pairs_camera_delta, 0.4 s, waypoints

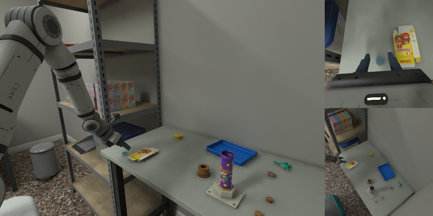R -190 190 848, 46 60 65, 75 12 -65, 49. Camera 419, -4 -97 -23

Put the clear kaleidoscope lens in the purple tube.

position x=-1 y=+25 z=+3 rotation rx=-0.3 ry=-0.1 rz=+0.4 grip=-12
